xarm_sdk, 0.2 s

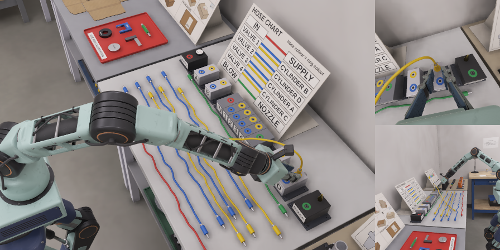R 738 -269 85, 70 0 -71, 1 -100 0, 24. Base. Camera 149 -757 1121, 29 58 -76, 90 -44 0
arm.set_servo_cartesian([738.0, -269.0, 84.9, 179.9, -44.7, 0.5])
arm.set_gripper_position(149)
base.move(0.0, 0.0, 0.0)

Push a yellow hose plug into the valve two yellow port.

arm.set_servo_cartesian([697.9, -268.9, 97.7, 182.0, -42.1, -2.5])
